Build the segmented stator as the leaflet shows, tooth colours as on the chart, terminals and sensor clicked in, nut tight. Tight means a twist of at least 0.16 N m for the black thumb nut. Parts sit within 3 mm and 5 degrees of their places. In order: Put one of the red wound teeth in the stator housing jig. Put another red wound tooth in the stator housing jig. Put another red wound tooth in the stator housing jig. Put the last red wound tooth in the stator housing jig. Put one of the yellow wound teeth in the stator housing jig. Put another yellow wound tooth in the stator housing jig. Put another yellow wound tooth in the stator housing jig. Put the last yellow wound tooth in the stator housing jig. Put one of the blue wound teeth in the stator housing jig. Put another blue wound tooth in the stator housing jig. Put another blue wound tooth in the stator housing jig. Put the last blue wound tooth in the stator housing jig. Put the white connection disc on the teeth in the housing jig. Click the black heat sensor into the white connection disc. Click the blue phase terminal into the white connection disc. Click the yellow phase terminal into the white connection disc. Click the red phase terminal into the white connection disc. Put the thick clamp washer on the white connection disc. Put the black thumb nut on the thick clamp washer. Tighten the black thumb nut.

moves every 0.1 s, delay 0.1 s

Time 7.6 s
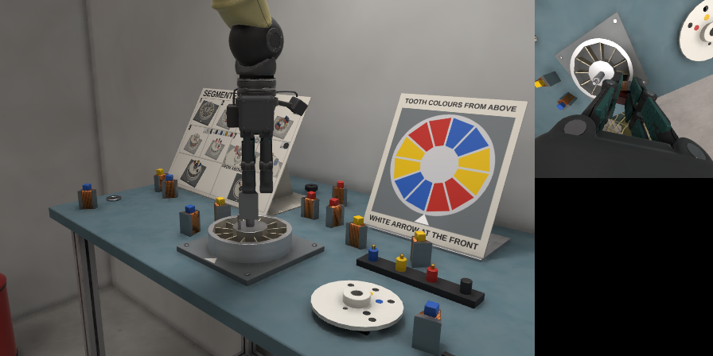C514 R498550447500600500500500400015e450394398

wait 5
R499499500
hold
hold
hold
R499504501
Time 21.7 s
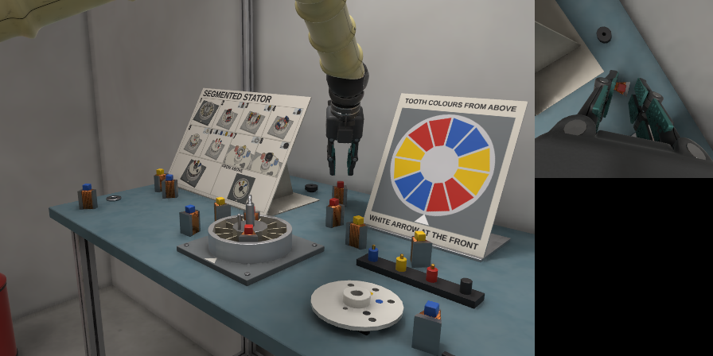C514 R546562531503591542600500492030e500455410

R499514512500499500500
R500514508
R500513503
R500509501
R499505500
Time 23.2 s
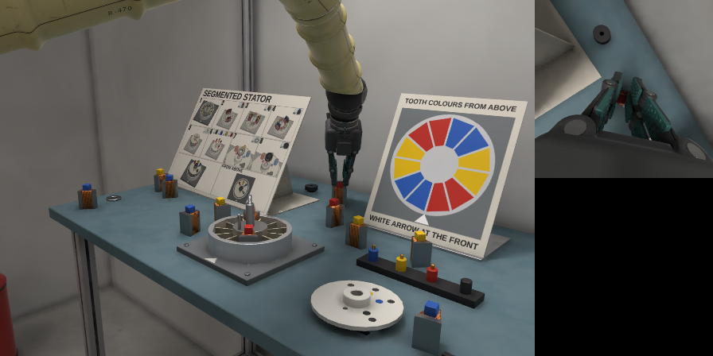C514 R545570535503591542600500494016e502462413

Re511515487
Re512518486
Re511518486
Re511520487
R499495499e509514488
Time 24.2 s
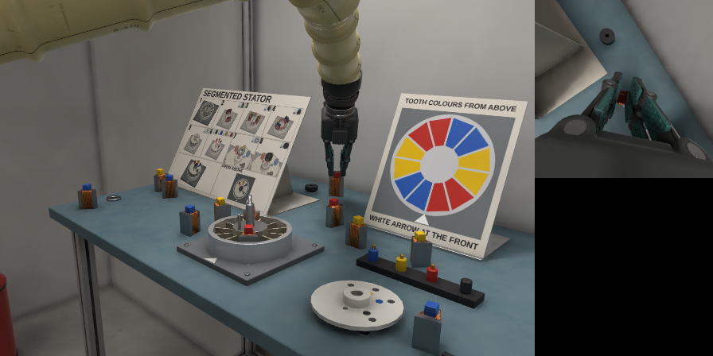C514 R541560528506591542599500487016e507461397

R479478470499518501500e484450483
R478479469499523501500e476444491
R476479467499527500500e465436499
R474478464499530500500
R473478461499532500500
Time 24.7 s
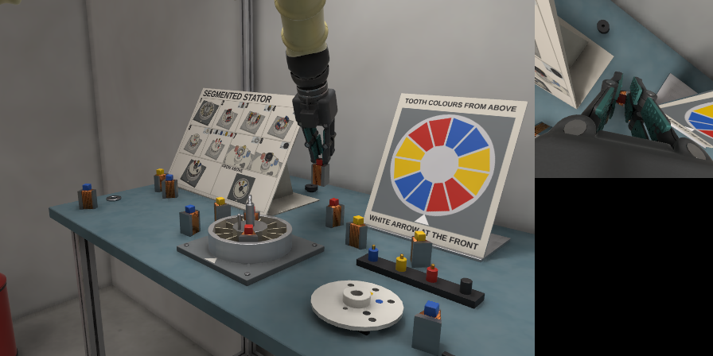C514 R529549510523590536584500446016e492429393

R472479457499534500500
R470480454499536500500e430441522
R468480451498538500500
R466482448498540501500
R464485446499541501500e432466518
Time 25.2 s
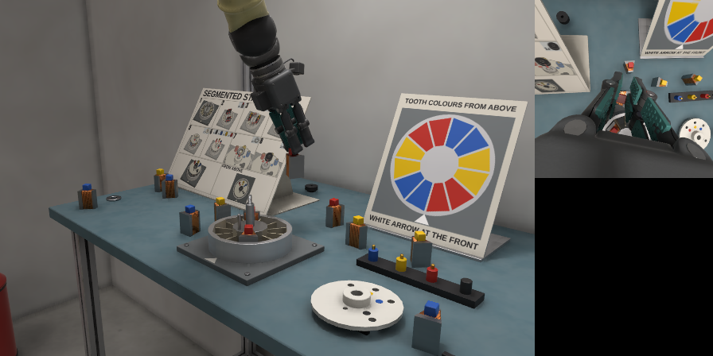C514 R513539484540591514532501405016e454399403

R463489446499541500500e438474515
R463495446498541500500e447482514
R464502447499539500500e456488513
R468511454499531500500e468494515
R473520462499523501500
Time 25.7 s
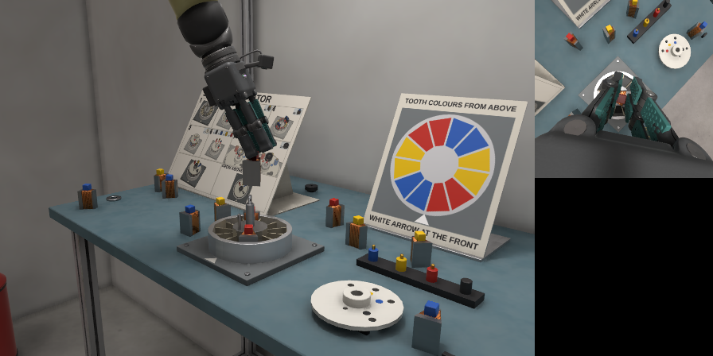C514 R493540454539590483460500408016e427389410

R481527474499514501500
R489531485499508500500
R495527494e502514526
R498519499e505511516
R499509499e503506508
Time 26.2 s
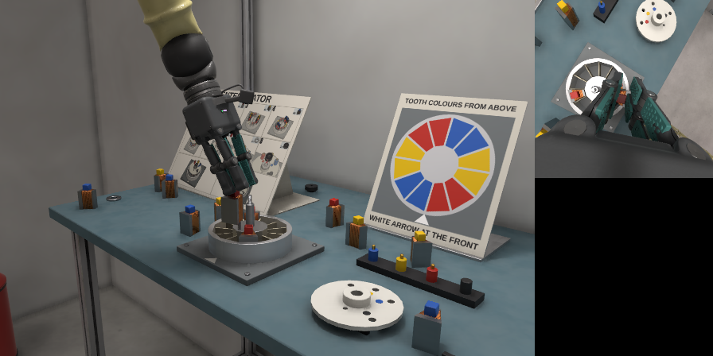C514 R489553448537590478450499413016e424395423

R499503500e500502503
Re500500501
hold
R500499500
hold
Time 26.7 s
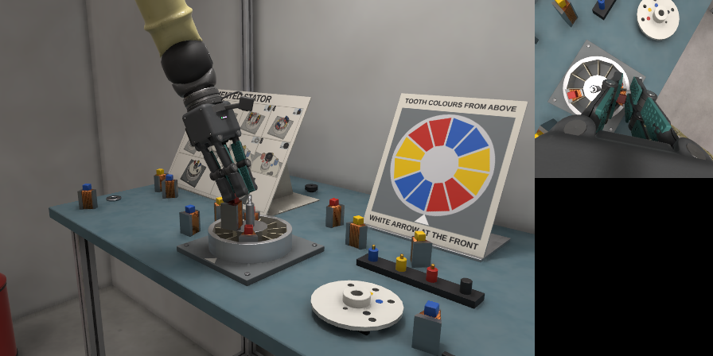C514 R489554448537590478451500413016e424395424

hold
hold
R500504500
R501510499501501501500
R501513499
R500513500
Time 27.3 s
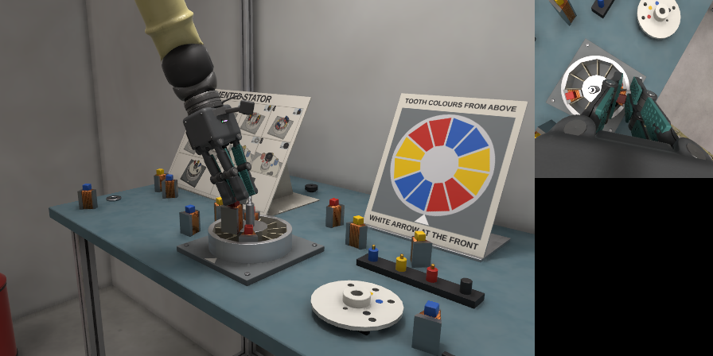C514 R490557448536591479450500414016e426397427

R499513500
R499513501
R500513500
R500513500
R499510500
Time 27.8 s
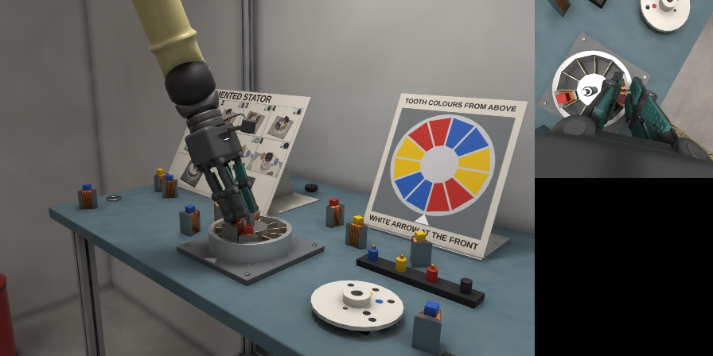C514 R490565448536591479450500413016e426403435

R499507500
R499504500
hold
hold
R500499500
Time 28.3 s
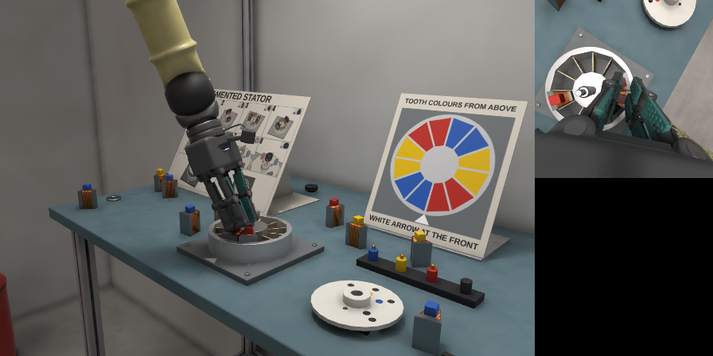C514 R490567448536591479450500413016e425405437

hold
hold
hold
R500500500500500500515
R500500500500500500504
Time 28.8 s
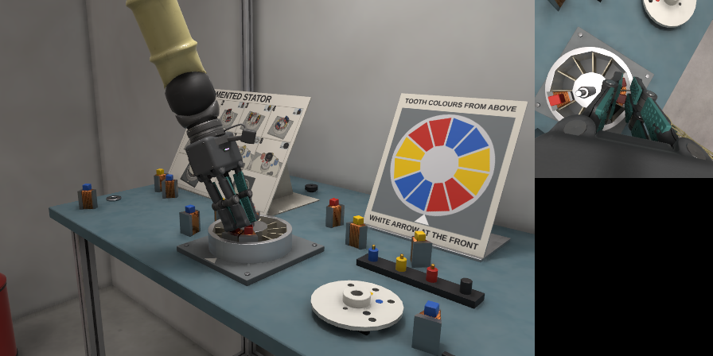C514 R490567448536591479450500413016e426405437

hold
hold
hold
hold
hold
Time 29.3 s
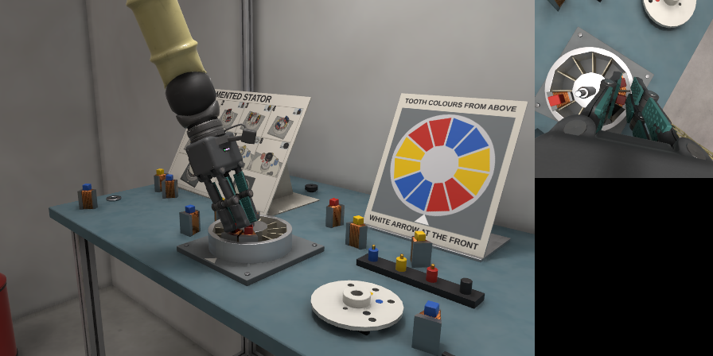C514 R490567448536591479450500413019e426405437

hold
R500491501
R501481501
R508476501
R519475504501501501500
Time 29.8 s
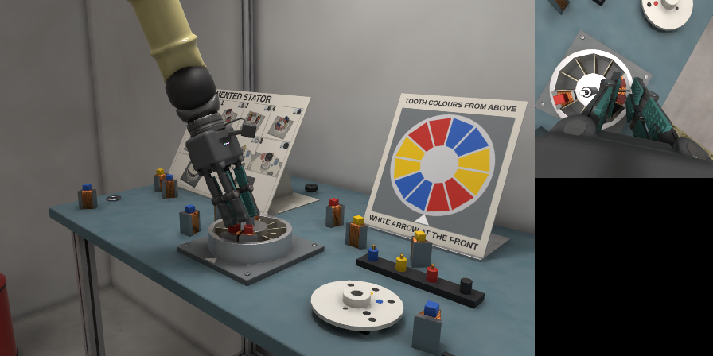C514 R490562448536591479450500413020e426400431

R535478510502503504500e535491465
R548483515504504507500e553499460
R553489521506505509500e565509458
R552494527506505509500e567519461
R549499533507505509500
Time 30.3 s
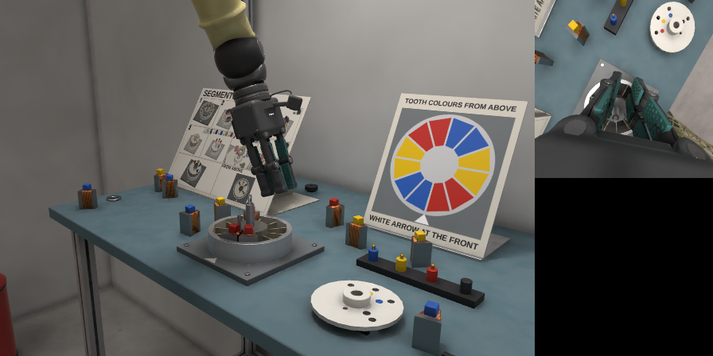C514 R512553457524596483444500417020e455402410

R545502538507505509500
R541506541508506509500
R536509544508505509500e545540496
R529512544507504507500e537540503
R523513542506504505500e528537510
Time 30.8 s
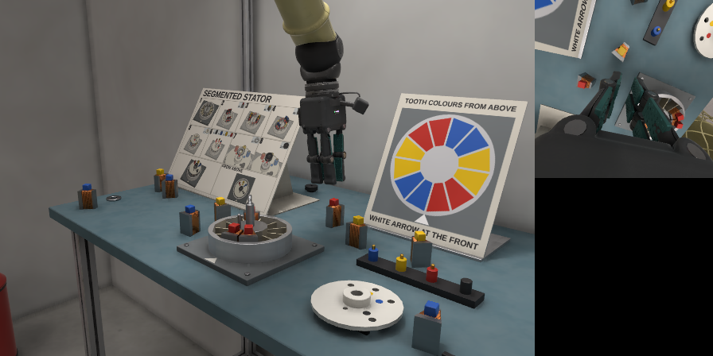C514 R534555478505600494436499423020e481422406

R514514536505503503500
R508515529503501502500
R503515518
R501513510
R499508504501500499500
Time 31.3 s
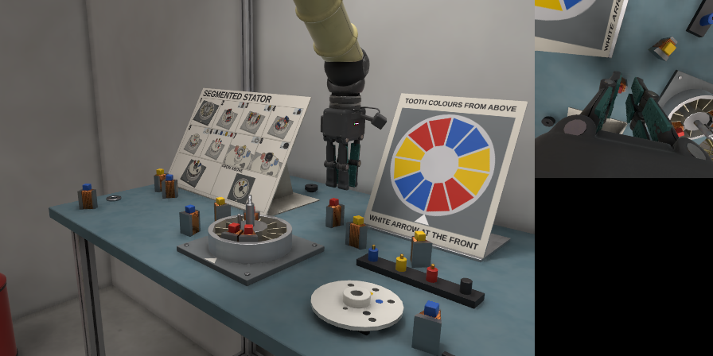C514 R541563493499600499434498425020e487435413

hold
R499500500
R499500500
hold
hold
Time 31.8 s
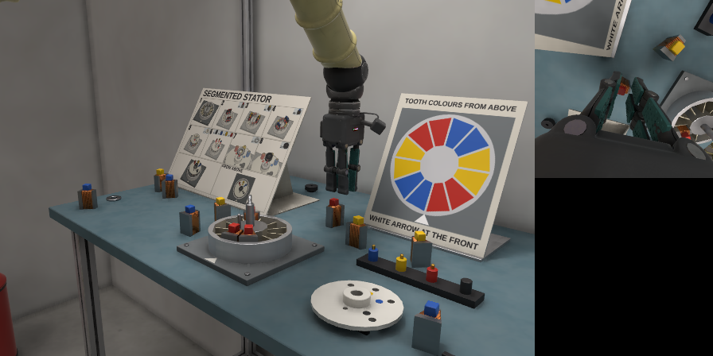C514 R541565494500600499434500425020e487435414

hold
R498506501500501500510
R498513501
R499517501
R499516500
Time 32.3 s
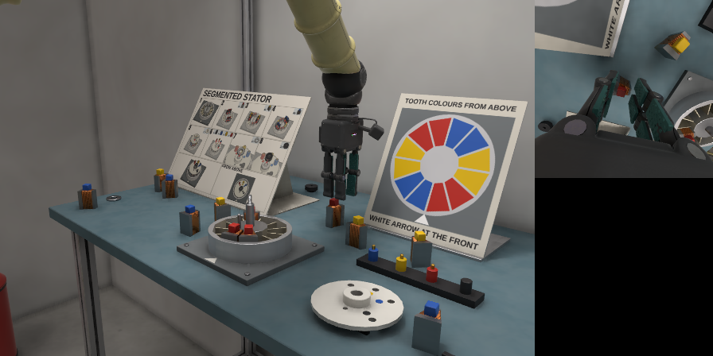C514 R540569494500600499433499426030e487437416

R499511500
R499507500
R500504500
hold
hold
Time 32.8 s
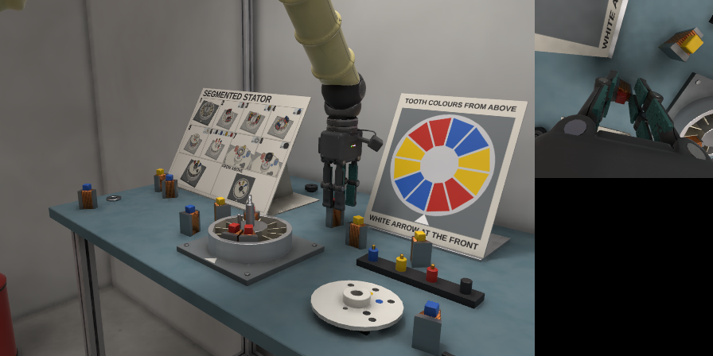C514 R540573494500600499433500426030e488439417

hold
R499499500501500500470
hold
R500500500500500500500
hold
R499499500
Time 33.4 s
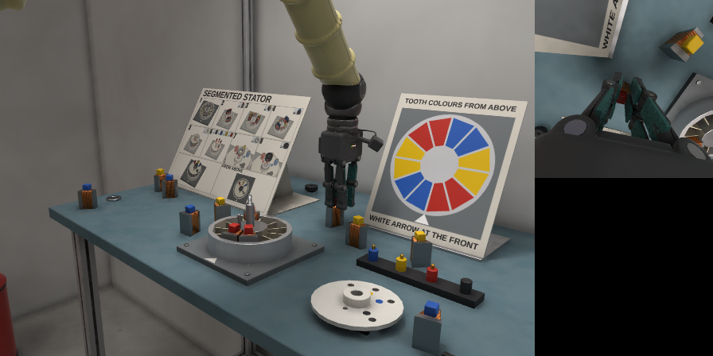C514 R540573494500600500433500426015e488439416

R498492499
R495484497e497489492
R484477491500498500500e493478485
R473473484500496500500e488469481
R463472477500494500500e483463477
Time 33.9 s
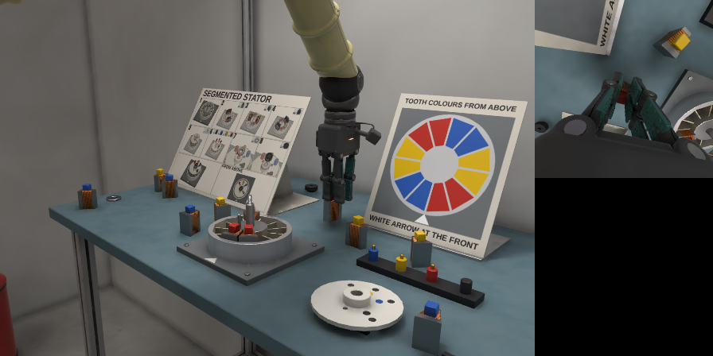C514 R536567491500600500435500424015e485430411

R457473473500492500500e481462473
R456476472500491501500e481464473
R457479473499491501500e482469474
R461484476499493501500
R467489479499495501500
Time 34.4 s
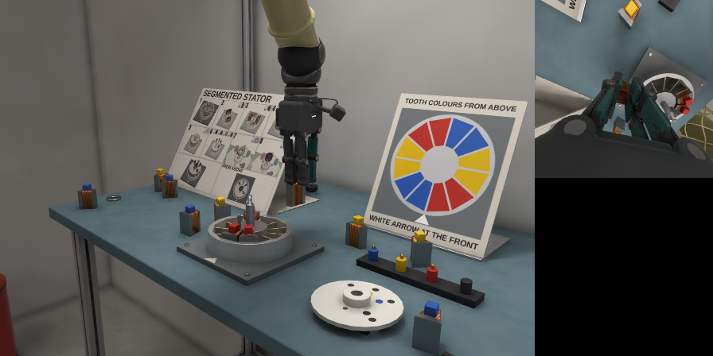C514 R514554477501600500447501416015e475412397

R474494484500497501500
R481500488
R489506493
R496509498499499500500
R499507500e505505503
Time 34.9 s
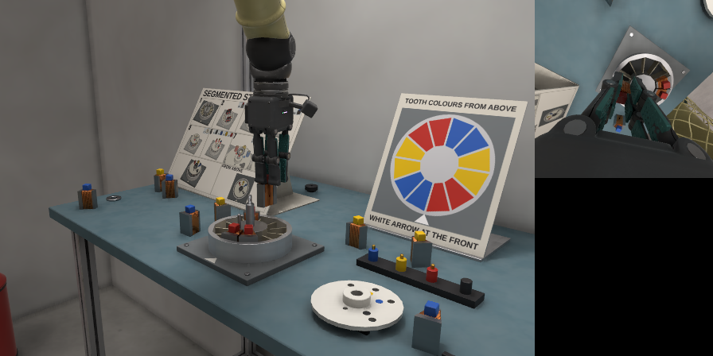C514 R503554470500600500450500414015e471408396

R500503501500500500500e504503499
hold
hold
R499498500
hold
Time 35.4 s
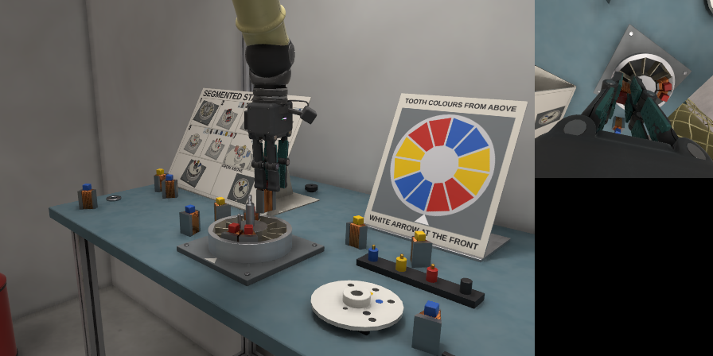C514 R503556470500600500450500413015e472409396

hold
R499505500
R499510501
R499513501
R500513501
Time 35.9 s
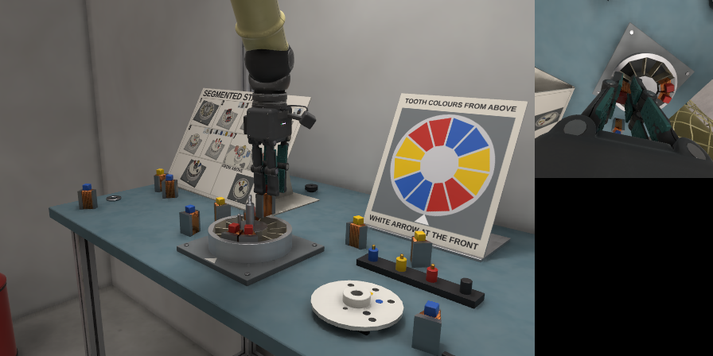C514 R503560470500600500450500413015e473410398

R500513500
R499513500
R499513500
R500512500
R500510500
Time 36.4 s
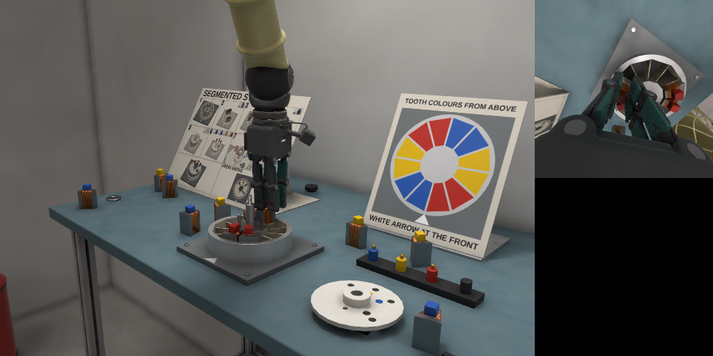C514 R503567470500600500450500413015e474414403

R499508499e506506501
Re505504499
R500500500
hold
hold
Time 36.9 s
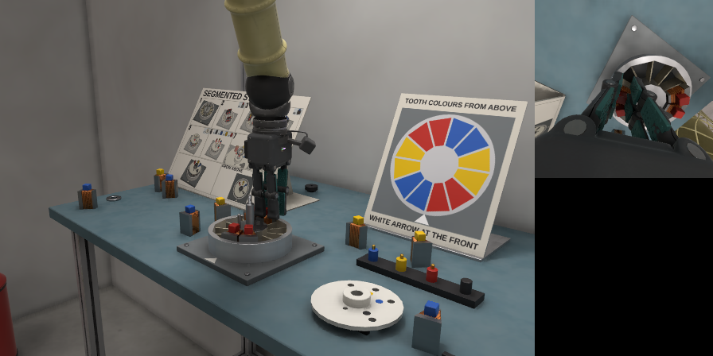C514 R503570470500600500450500413015e476416403

R499499500500500500515
hold
hold
R500500500
hold
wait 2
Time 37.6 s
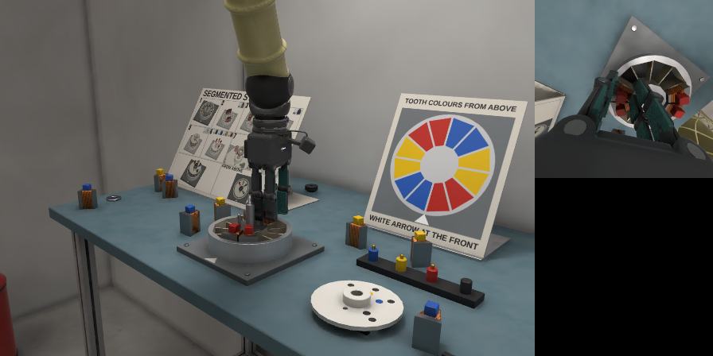C514 R503570470500600500450500413031e476416403

R499491500
R499483501500499500500
R494481507500497500500
R489484513500492500500
R483487523500480500500
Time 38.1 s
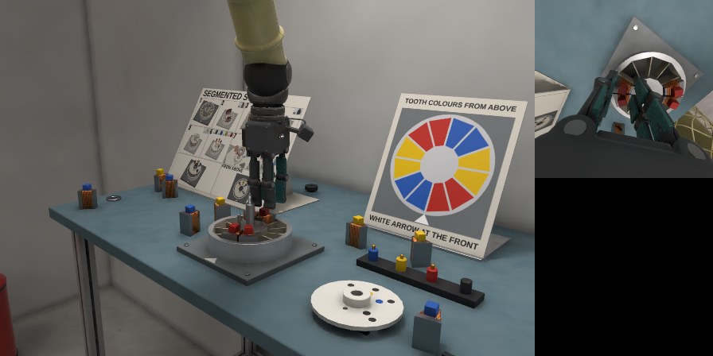C514 R500562474500600500459500409031e473412401

R479490529500469500500e506506501
R477494532500463500500e510512503
R477497532500461500500e511514506
R475500533500461500500e511516509
R474501533500462500500e510516512
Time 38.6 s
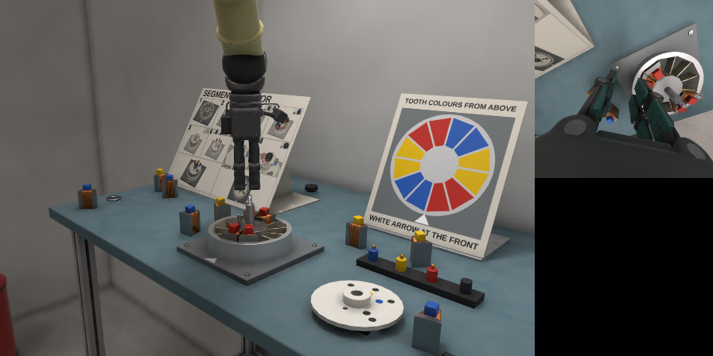C514 R488560489500600500521500402031e477417404

R476504529500469500500e508516514
R480506524500478500500
R486509516500488500500
R492510508
R497507503
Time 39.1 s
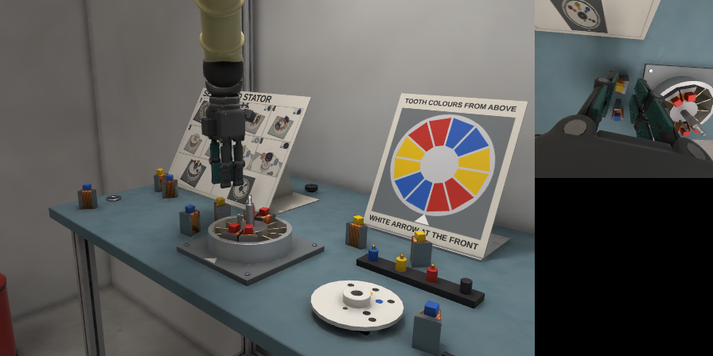C514 R479563500501600499554499416031e479424412

R499503500501500501500
hold
hold
R500500500
hold
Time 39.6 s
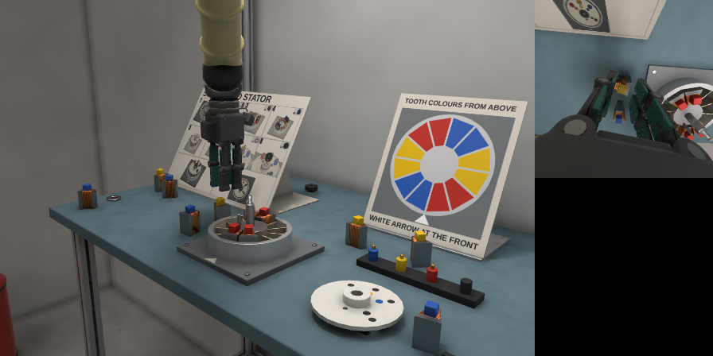C514 R479564500500600500554500416031e479424412

hold
hold
R500506500
R500512500
R500516500
R500515500
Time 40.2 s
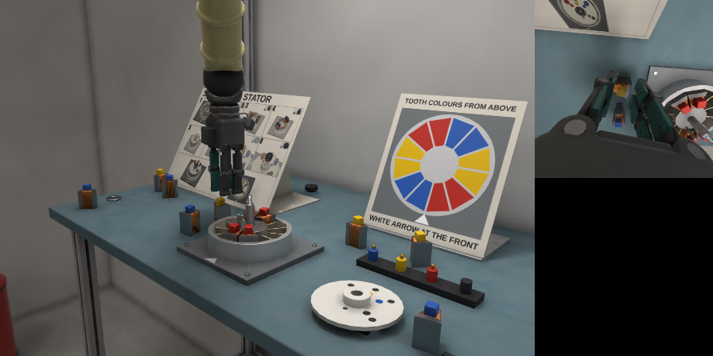C514 R479569500500600500554500416031e480426414

R499511500e502506506
R499507500e502505503
R500504500e501503502
Re500501501
hold
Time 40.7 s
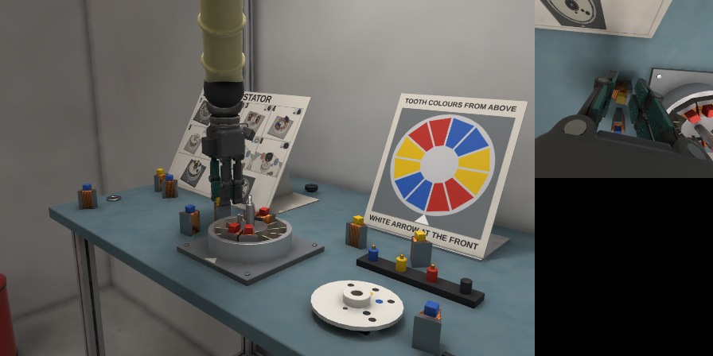C514 R479573500500600500554500416031e480428416

hold
R499500500500500500469
hold
hold
hold
R501493499
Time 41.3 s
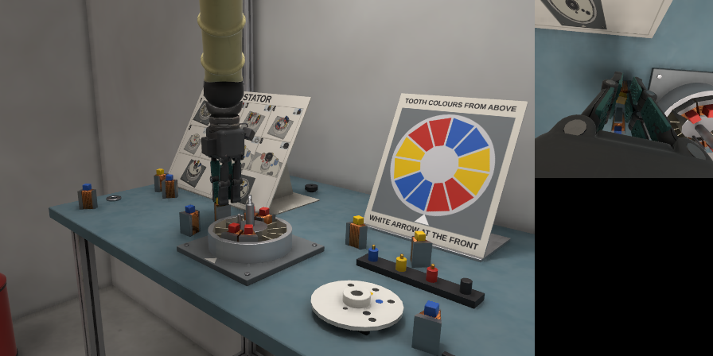C514 R479573500500600500554500416015e480428416

R502483497
R505469488e500484476
R510458475e502478460
R517453464500501500500e503475448
R520455457e502477442
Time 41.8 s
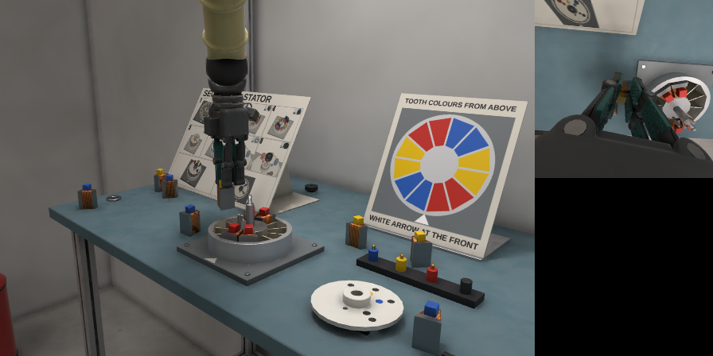C514 R484556491500600500553500415015e481419400

R522460453499501500500e502481439
R524464450499502500500e502485438
R524471449e502490440
R524481448e502495443
R522495453499501500500e503501454
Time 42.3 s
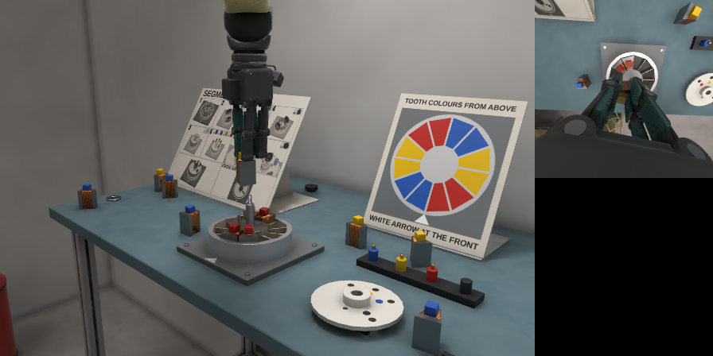C514 R497539464500600501552500414015e482412367

R518511462
R513524474499501500500
R508532485
R503531493e510511509
R500523497e508509509
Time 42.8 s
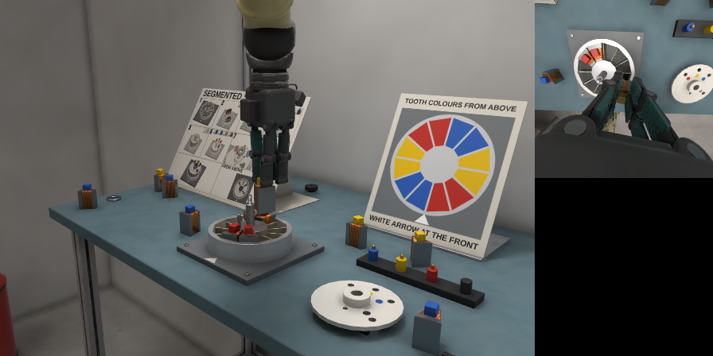C514 R503552451500600500550500414015e487416361

R500513499e505505506
R499505500
hold
R499499500
hold
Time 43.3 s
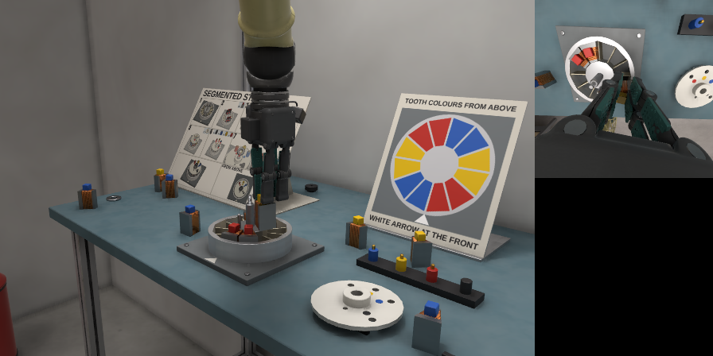C514 R503556451500600500550500414015e488417363

hold
R500504501
R500510502
R500513501
R500513500
R499513500
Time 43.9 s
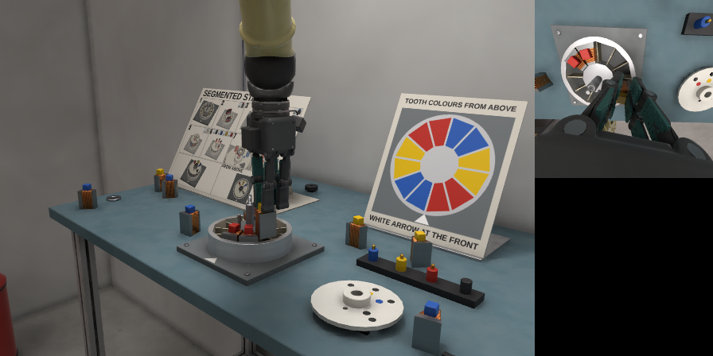C514 R504561452500600500550500414015e489419366

R499513500e505507507
R499513500e506508506
R500513500
R499511500
R499507500
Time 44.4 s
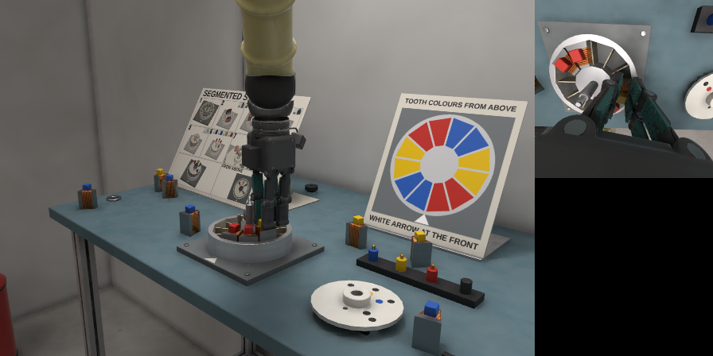C514 R504569451500600500550500414015e492423370

R499502500
hold
hold
R500500500500500500514
hold
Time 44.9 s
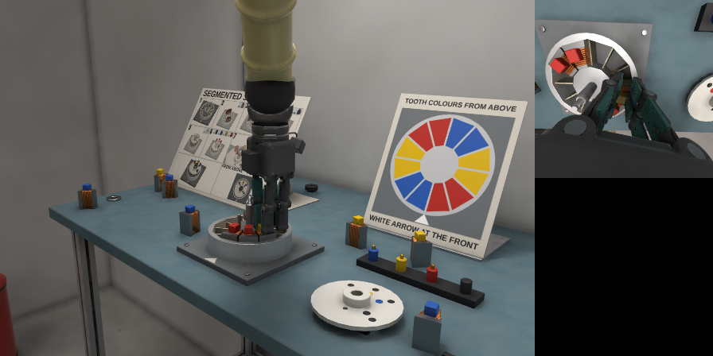C514 R503570451500600500550500414016e492423371

hold
hold
hold
hold
R499490500
R501481500
